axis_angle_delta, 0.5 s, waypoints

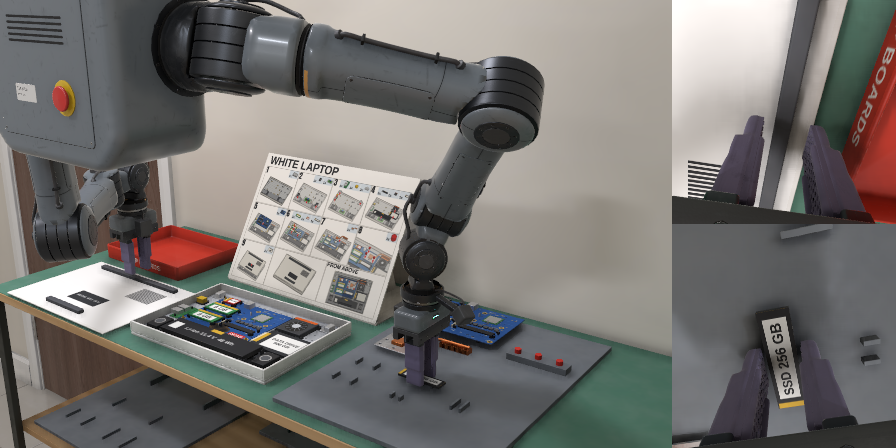R 331 -338 30, 0 0 -100, -100 -2 0, 27. L 345 433 43, 0 0 -100, 100 1 0, 31. Base. Camera -691 -1025 671, 73 62 -30, 64 -77 -2

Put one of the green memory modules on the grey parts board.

right position: 0.0 4.2 3.5; rotation: 0.70 -0.06 -0.71 0.1; gripper: 3.4
left position: 0.0 0.0 0.0
base: 0.0 0.0 0.0
